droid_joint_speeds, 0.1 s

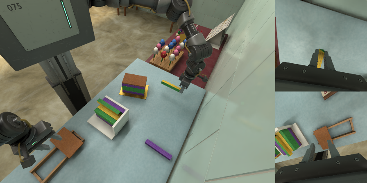R joints 94 43 -118 131 -56 -12 -7, 378 -219 184, 0 21 -98, 0 -98 -21, 42. L joints 86 47 -122 69 -55 11 -51, 548 485 96, 1 -4 -100, 23 -97 4, 18. Torso joints 918. Base. Camera 708 -108 741, -41 45 -79, 69 72 5

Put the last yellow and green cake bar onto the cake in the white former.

[-0.30, 0.08, 0.38, 0.03, 0.78, 0.14, -0.21, 0.62, 0.15, 0.08, 0.31, 0.72, -0.10, -0.03, 0.38, 0.86, -0.002, 0.000, 0.000, 0.00]
